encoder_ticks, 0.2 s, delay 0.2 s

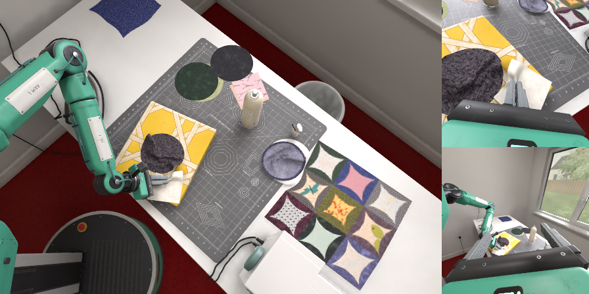R joints 50 20 -16 93 -65 83 -60, 598 -83 1274, -17 98 -7, 95 18 27, 110. L joints 36 64 -94 126 -10 -72 -73, 419 317 792, 66 17 -73, 24 -97 0, 3. Torso joints 712. Camera 625 81 1863, 0 31 -95, 100 -3 -1
2614,2280,1864,3104,1304,2997,1362,110,2456,2771,981,3476,1935,1226,1214,3,712

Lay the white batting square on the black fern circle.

2614,2281,1864,3106,1304,2996,1363,110,2484,2826,1002,3550,1985,1213,1178,0,711
